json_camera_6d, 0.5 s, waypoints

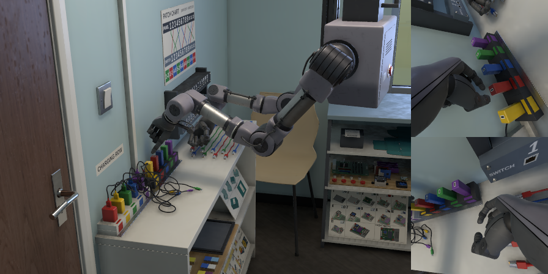R -25 30 2021, 2 73 -68, -65 53 54, 9, tips 16 29 108, 22 63 109, 5 43 74, -11 40 66, -27 38 59. L -194 43 1849, -58 81 11, 6 18 -98, 1, tips 21 -32 125, 22 -60 126, 5 -34 76, -11 -33 67, -26 -33 61. Base. Camera 785, -3 -94 -34
{"right": {"position": [-0.025, 0.030, 2.021], "rotation": [-0.756, -0.434, -0.489, -0.654, 0.529, 0.541], "gripper": 0.009, "thumb": [0.016, 0.029, 0.108], "index": [0.022, 0.063, 0.109], "middle": [0.005, 0.043, 0.074], "ring": [-0.011, 0.040, 0.066], "little": [-0.027, 0.038, 0.059]}, "left": {"position": [-0.194, 0.043, 1.849], "rotation": [0.816, 0.558, 0.154, 0.063, 0.179, -0.982], "gripper": 0.001, "thumb": [0.021, -0.032, 0.125], "index": [0.022, -0.060, 0.126], "middle": [0.005, -0.034, 0.076], "ring": [-0.011, -0.033, 0.067], "little": [-0.026, -0.033, 0.061]}, "base": [0.000, 0.000, 0.000]}

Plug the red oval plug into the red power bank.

{"right": {"position": [-0.025, 0.030, 2.021], "rotation": [-0.756, -0.434, -0.489, -0.654, 0.529, 0.541], "gripper": 0.010, "thumb": [0.016, 0.028, 0.108], "index": [0.023, 0.063, 0.109], "middle": [0.005, 0.043, 0.074], "ring": [-0.011, 0.040, 0.065], "little": [-0.027, 0.037, 0.059]}, "left": {"position": [-0.189, 0.018, 1.818], "rotation": [0.815, 0.558, 0.154, 0.063, 0.179, -0.982], "gripper": 0.000, "thumb": [0.021, -0.031, 0.125], "index": [0.022, -0.060, 0.126], "middle": [0.005, -0.034, 0.076], "ring": [-0.010, -0.033, 0.067], "little": [-0.026, -0.033, 0.061]}, "base": [0.000, 0.000, 0.000]}
